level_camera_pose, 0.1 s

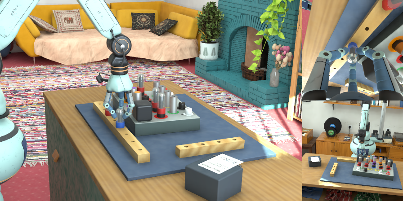R -103 554 1556, 1 100 0, 89 -1 45, 23, tips 0 -20 146, 16 10 146, -17 10 146. Base. Camera 646, 0 31 95, 100 -1 0
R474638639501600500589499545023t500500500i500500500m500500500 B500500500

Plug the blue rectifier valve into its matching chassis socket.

R474633639501600500589499545009t500523487i475485483m528483481
